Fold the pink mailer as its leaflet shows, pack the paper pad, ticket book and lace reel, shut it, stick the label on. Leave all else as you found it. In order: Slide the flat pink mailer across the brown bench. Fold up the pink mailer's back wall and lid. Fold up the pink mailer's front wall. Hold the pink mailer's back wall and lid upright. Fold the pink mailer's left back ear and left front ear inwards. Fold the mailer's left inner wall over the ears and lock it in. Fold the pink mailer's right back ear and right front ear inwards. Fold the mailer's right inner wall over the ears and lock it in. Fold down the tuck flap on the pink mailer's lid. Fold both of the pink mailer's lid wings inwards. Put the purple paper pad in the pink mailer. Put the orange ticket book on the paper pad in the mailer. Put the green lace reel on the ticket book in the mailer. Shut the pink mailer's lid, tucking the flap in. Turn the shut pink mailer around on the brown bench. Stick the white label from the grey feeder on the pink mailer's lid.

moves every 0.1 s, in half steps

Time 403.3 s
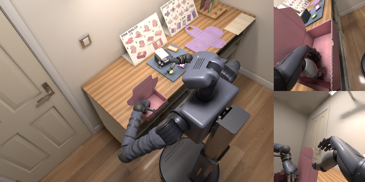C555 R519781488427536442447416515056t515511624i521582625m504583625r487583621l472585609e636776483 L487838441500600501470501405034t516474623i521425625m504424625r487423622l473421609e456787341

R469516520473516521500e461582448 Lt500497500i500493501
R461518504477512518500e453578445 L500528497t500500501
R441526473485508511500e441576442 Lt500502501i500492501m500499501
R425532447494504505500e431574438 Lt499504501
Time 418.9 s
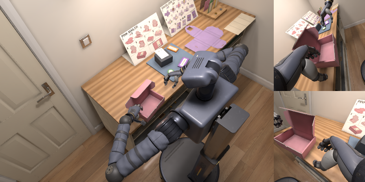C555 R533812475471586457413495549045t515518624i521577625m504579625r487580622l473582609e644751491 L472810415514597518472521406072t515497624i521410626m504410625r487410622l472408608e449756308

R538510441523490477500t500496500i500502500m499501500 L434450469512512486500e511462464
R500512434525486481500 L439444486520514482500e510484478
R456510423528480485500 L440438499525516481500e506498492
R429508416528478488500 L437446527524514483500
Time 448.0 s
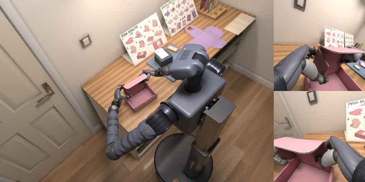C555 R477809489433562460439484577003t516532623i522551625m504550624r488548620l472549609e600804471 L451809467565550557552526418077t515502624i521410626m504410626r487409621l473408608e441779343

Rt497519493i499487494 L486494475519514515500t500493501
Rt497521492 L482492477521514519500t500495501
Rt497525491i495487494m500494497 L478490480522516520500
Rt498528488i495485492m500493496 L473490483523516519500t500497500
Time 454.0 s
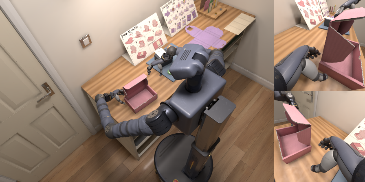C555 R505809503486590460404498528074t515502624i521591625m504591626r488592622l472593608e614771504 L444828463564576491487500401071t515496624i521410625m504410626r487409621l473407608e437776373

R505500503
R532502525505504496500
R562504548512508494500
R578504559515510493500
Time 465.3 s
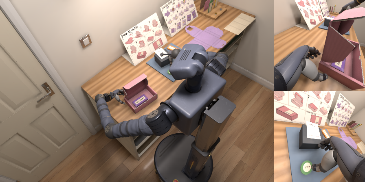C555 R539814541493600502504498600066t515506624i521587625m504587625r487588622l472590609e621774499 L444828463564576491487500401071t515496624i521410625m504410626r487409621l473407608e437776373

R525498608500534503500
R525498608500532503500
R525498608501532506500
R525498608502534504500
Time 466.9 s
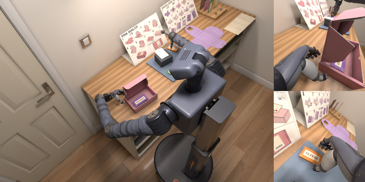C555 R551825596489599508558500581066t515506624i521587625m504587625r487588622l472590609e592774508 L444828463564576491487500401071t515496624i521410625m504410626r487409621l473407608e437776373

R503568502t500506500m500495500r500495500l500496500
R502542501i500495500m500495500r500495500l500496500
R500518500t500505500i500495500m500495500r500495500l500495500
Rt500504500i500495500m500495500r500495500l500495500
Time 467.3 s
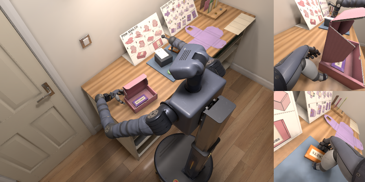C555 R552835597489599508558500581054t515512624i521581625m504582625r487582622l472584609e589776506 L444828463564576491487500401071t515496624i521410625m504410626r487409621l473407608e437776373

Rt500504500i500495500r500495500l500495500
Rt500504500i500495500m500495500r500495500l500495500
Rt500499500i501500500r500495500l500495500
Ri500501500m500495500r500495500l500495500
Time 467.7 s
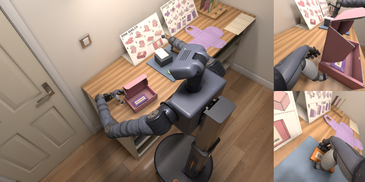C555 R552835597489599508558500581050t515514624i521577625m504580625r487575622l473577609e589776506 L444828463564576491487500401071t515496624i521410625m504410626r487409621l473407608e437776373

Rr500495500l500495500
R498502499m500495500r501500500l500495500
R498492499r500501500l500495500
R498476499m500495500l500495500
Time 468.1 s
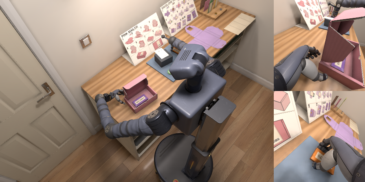C555 R552835597489599508558500581050t515512624i521578625m504576625r488573622l472571609e589776506 L444828463564576491487500401071t515496624i521410625m504410626r487409621l473407608e437776373

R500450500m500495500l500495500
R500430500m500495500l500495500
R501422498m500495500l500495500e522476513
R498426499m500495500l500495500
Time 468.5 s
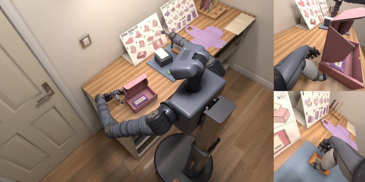C555 R552822597489599508558500581046t515513624i521578625m504570625r487574622l472564609e593773508 L444828463564576491487500401071t515496624i521410625m504410626r487409621l473407608e437776373

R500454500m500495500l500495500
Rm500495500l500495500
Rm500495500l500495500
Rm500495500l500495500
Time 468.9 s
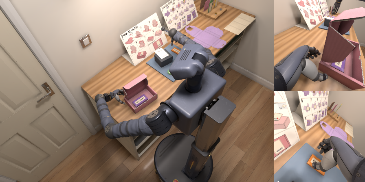C555 R552816597489599508558500581043t515513624i521578625m504563625r487574622l472558609e594771509 L444828463564576491487500401071t515496624i521410625m504410626r487409621l473407608e437776373

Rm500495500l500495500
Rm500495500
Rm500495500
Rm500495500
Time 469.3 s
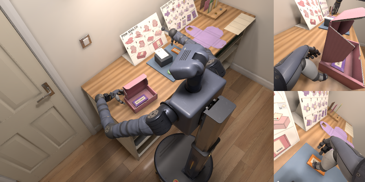C555 R552816597489599508558500581040t515513624i521578625m504557625r487574622l472553609e594771509 L444828463564576491487500401071t515496624i521410625m504410626r487409621l473407608e437776373

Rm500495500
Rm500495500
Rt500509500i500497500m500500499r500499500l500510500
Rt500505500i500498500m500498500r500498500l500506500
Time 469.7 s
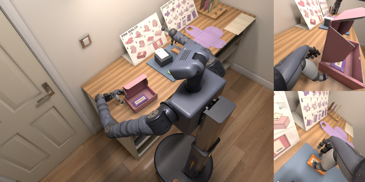C555 R552816597489599508558500581035t515515624i521577625m504552625r487573622l472555609e594771509 L444828463564576491487500401071t515496624i521410625m504410626r487409621l473407608e437776373

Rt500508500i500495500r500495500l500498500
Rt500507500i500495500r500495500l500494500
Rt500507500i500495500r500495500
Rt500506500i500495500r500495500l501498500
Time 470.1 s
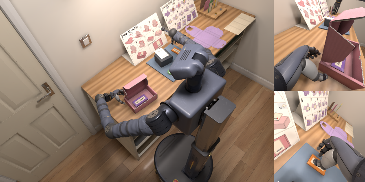C555 R552816597489599508558500581022t515524624i521572625m504551625r487568622l472554609e594771509 L444828463564576491487500401071t515496624i521410625m504410626r487409621l473407608e437776373

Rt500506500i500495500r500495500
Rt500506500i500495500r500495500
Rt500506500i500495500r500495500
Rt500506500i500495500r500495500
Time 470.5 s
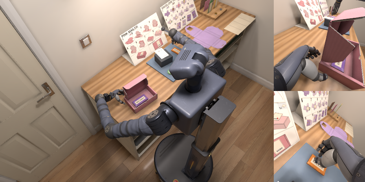C555 R552816597489599508558500581012t515531624i521565625m504550625r487561622l473553610e594771509 L444828463564576491487500401071t515496624i521410625m504410626r487409621l473407608e437776373

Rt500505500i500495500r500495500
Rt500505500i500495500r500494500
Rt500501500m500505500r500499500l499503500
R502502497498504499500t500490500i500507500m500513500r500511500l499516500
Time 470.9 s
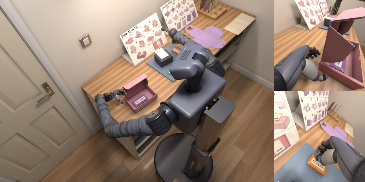C555 R552816597489599508558500581004t515537625i521559626m504552625r487555622l473553610e594771509 L444828463564576491487500401071t515496624i521410625m504410626r487409621l473407608e437776373

R507506493498506496500t500481500i500516500m500524501r500517500l500522500
R508510489496508495500t500475500i500522500m500523500r500520500l500523501
R508510489496508495500t500479500i500520500m500522500r500521500l499521500
R508510489496508495500m500515499r500515500l501514499
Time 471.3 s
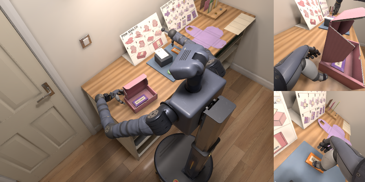C555 R553818595492600506563500578053t515512625i521582626m504579626r487579622l471582611e593771509 L444828463564576491487500401071t515496624i521410625m504410626r487409621l473407608e437776373

R508510489495508497500r500509499l501507498
R508510489495510497500
R508510489496508495500r500501500
R508510489496508495500
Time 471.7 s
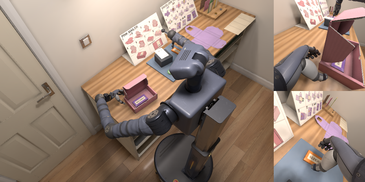C555 R555820592496600503568500574066t515506625i521587626m504588625r487588621l473586610e592772509 L444828463564576491487500401071t515496624i521410625m504410626r487409621l473407608e437776373

R510510490496508495500
R510510490496508495500l499504499
R509510491496508495500
R506508492497506498500
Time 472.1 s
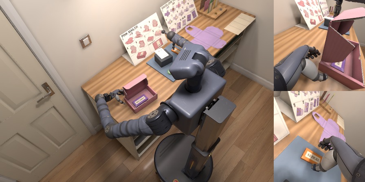C555 R557822590499600501572500569066t515506625i521587626m504588625r487588622l473589609e591773509 L444828463564576491487500401071t515496624i521410625m504410626r487409621l473407608e437776373

R502502497498504499500
hold
hold
R500538500500496500500
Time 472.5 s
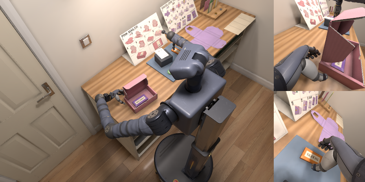C555 R558823589500600500573500568066t515506625i521587626m504588625r487588622l472590609e590773509 L444828463564576491487500401071t515496624i521410625m504410626r487409621l473407608e437776373

R500570503500492500500t500503500i500497500m500496500r500496500l500497500
R502568501t500504500i500496500m500495500r500495500l500496500
R500540503500498500500i500496500m500495500r500495500l500496500
R500518500t500503500i500496500m500495500r500495500l500496500
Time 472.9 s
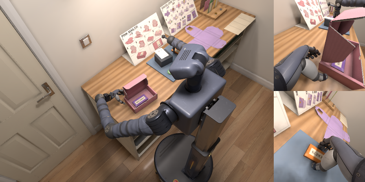C555 R558835590500600500571500571059t515510625i521583626m504583625r487583622l472585609e587776507 L444828464564576491487500401071t515496624i521410625m504410626r487409621l473407608e437776373

R501504498t500504500i500495500m500495500r500495500l500495500
Rm500495500r500495500l500496500
R500502500t500504500i500496500m500495500r500495500l500496500
Rt500504500i500495500m500495500r500495500l500496500
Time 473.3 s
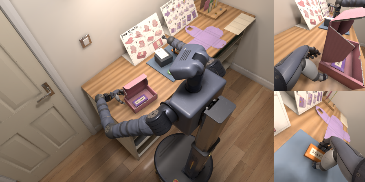C555 R558835590500600500571500571051t515513625i521581626m504577625r487577622l473580609e587776507 L444828463564576491487500401071t515496624i521410625m504410626r487409621l473407608e437776373

Rm500495500r500495500l500496500
Rt499500500i500495500m500501500r500499500l500496500
Ri500495500m500501500l500496500
Ri500494500l500495500
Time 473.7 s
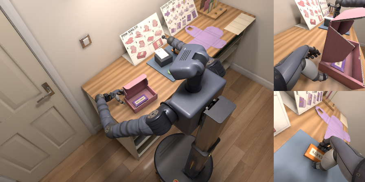C555 R558835590500600500571500571050t515512625i521579626m504576625r487575622l473574609e587776507 L444828463564576491487500401071t515496624i521410625m504410626r487409621l473407608e437776373

R498500499l500495500
R498492499i500493500l500495500
R498480499l500495500
R502452501t501509499i500496499m500498500r500498500l500502500
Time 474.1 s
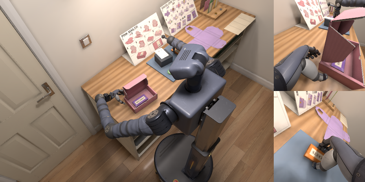C555 R558834590500600500571500571049t514511625i521574626m504576625r487575622l473568609e588775507 L444828463564576491487500401071t515496624i521410625m504410626r487409621l473407608e437776373

R500428500t502517498i500494498m500496499r500498499
R500418500t502521497i500491498m500495499r500497499e522474513
R500424500i500489498
R500452500i499487498m500494499l500499500
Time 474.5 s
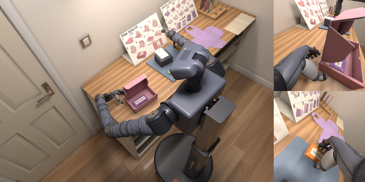C555 R558818590500600500571500571045t515515624i521575626m504575625r487572621l473571609e592771509 L444828463564576491487500401071t515496624i521410625m504410626r487409621l473407608e437776373

Rr500499500
hold
hold
R492480470500488500500
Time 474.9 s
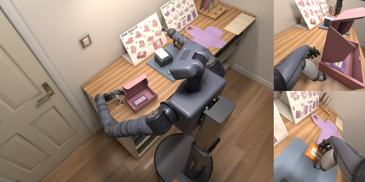C555 R558816589500600500570500571045t515515625i521575626m504575626r487571621l473570609e592770510 L444828463564576491487500401071t515496624i521410625m504410626r487409621l473407608e437776373

R481464436500478500500
R476474412500470500500
R471494402500464500500
R469504398500462500500e563512476
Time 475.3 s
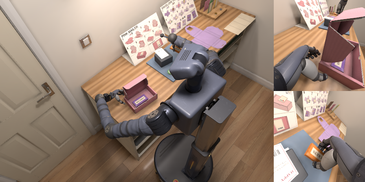C555 R552811571500600501551499586045t515515625i521575626m504575626r487571621l473570609e605774505 L444828463564576491486500401071t515496624i521410625m504410626r487409621l473407608e437776373

R469504398497462500500
R470504396497462500500
R468504395498462499500
R468504395500462500500
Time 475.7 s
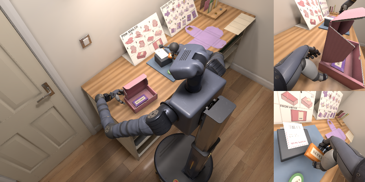C555 R545812549500600501526499597045t515515625i521575626m504575626r487571621l473570609e615775501 L444828463564576491486500401071t515496624i521410625m504410626r487409621l473407608e437776373

R467504397499462502500
R469504398497462500500e521500488
R469504398498462499500t500519497r500499500e513500492
R469502398500462500500
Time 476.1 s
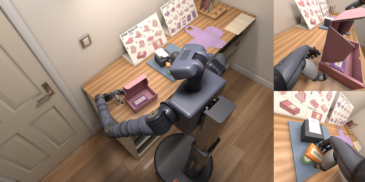C555 R539813526500600501498499600045t515515624i521575626m504575626r487571621l473570609e619776498 L444828463564576491487500401071t515496624i521410625m504410626r487409621l473407608e437776373

R469502398499464502500
R469504398497464500500
R469504398498462499500
R469504398498462499500
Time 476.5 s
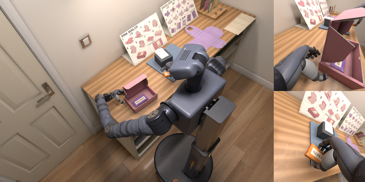C555 R532813504500600500470500595045t514515624i521575626m504575626r487571621l473570609e618780495 L444828463564576491486500401071t515496624i521410625m504410626r487409621l473407608e437776373

R469504398499464502500
R467504397499464502500e471528489
R465502400500464500500
R453502406498470499500
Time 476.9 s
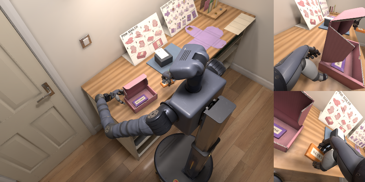C555 R525814482500600500446500584045t514515624i521575626m504575626r487571621l473570609e612787493 L444828463564576491486500401071t515496624i521410625m504410626r487409621l473407608e437776373

R439504413498480499500
R426506424500490500500
R418504433e389542464
R413504437e387530463
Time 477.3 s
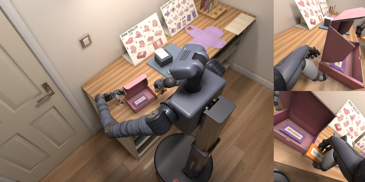C555 R508815466500600500441500580045t514515624i521575626m504575626r487571621l473570609e591797485 L444828463564576491487500401071t515496624i521410625m504410626r487409621l473407608e437776373

R413504437e390522458
R414506435e397516452
R413506439e404508452
R410506461
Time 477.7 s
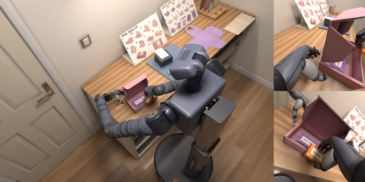C555 R489816453500600500441500581045t514515624i521575626m504575626r487571621l473570609e568801476 L444828463564576491487500401071t515496624i521410625m504410626r487409621l473407608e437776373

R408508492t502519497m500494498r500499500
R419516532
R438528561
R461556556
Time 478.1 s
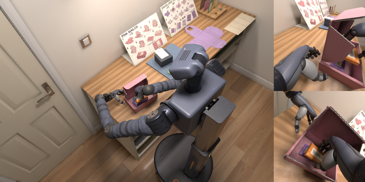C555 R473821460500600500441500581045t515515625i521575626m504575625r487570621l473570609e557798473 L444828463564576491487500401071t515496624i521410625m504410626r487409621l473407608e437776373

R482578533499500502500e521504508
R496572512
R502548504t501514498i500491498m500496499r500499500
R503524502t500505500i500497500m500498500
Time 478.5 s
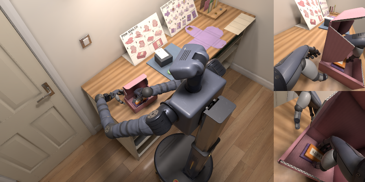C555 R471833463500600500440500580045t515514625i521575626m504575625r487570620l473570609e560799473 L444828463564576491487500401071t515496624i521410625m504410626r487409621l473407608e437776373

Rt500499500i500501500m500501500r500501501l500501500
Rt500498500i500502500m500503500r500503501l500503500
R504510501t500498500i500504500m500504500r500505501l500504500
Rt500497500i500504500m500505500r500506501l500505500
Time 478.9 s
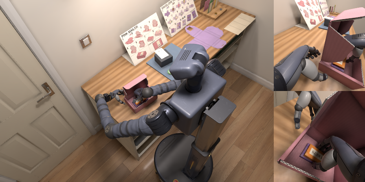C555 R471834463499600501441499580052t515511625i521578626m504578625r488572620l473574609e560799473 L444828463564576491487500401071t515496624i521410625m504410626r487409621l473407608e437776373

Rt500496500i500507500m500506500r500510502l500512500
Rt500498500r500513501l500511500
Rt500500499r500513500
Rt500501500r500507500
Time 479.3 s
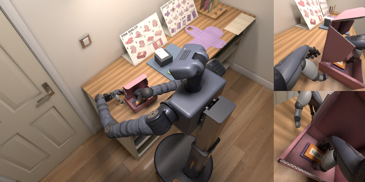C555 R472835463500600500441500580059t515509624i521584626m504583625r488587621l473585609e561800473 L444828463564576491486500401071t515496624i521410625m504410626r487409621l473407608e437776373

Rr499500500
Ri500500499r500497500
Rr500497500
hold
Rr500499500
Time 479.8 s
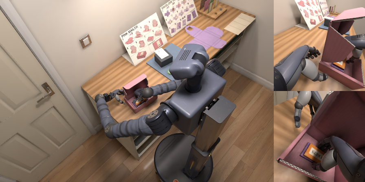C555 R472835463500600500441500580059t515510625i521584625m504583625r487584622l473585609e561800473 L444828463564576491487500401071t515496624i521410625m504410626r487409621l473407608e437776373

R500492500
R504456498
R510420490
R529418472e488494506
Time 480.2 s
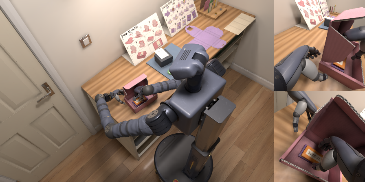C555 R473824461499600500441500581059t515510625i521584625m504583625r487584621l473585609e560799474 L444828463564576491487500401071t515496624i521410625m504410626r487409621l473407608e437776373

R551438455e503502500
R574462457e526510498
R589480474
R592492508
